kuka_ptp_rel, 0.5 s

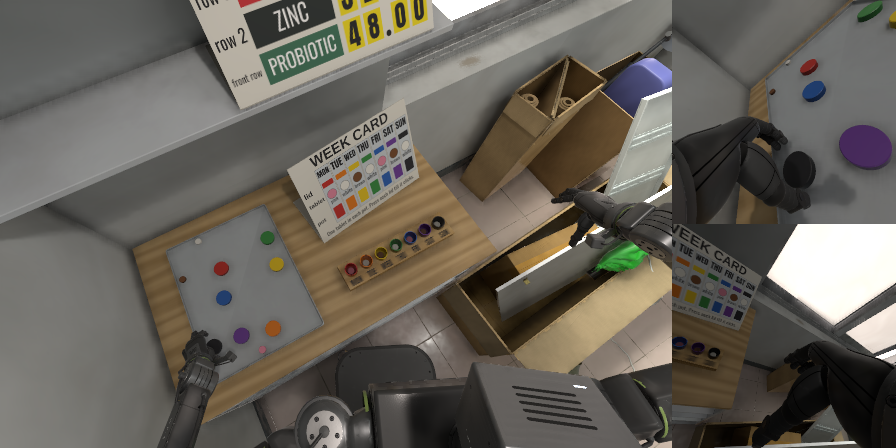R joints 156 81 -127 127 89 -81 45, 419 -314 372, 0 0 -100, 100 0 0, 81, tips 13 -10 103, 18 89 104, 3 90 105, -11 90 102, -24 88 86. L joints 84 124 -125 118 27 -30 71, 229 557 35, 0 0 -100, -80 -60 0, 64, tips 13 -1 104, 20 -77 105, 5 -77 105, -9 -34 55, -18 -33 50. Torso joints 733. Base. Camera 174 173 1009, 39 0 -92, -6 -100 -3

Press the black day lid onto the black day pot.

L: PTP_REL {A1 3.25, A2 -0.88, A3 -4.27, A4 -1.75, A5 -3.10, A6 0.35, A7 1.88}
L: GRIP(25.4)
L: SET_thumb({thumb_x 0.0, thumb_y -13.7, thumb_z 0.1})
L: SET_index({index_x 0.0, index_y 13.6, index_z -0.4})
L: SET_middle({middle_x 0.0, middle_y 13.9, middle_z 0.1})
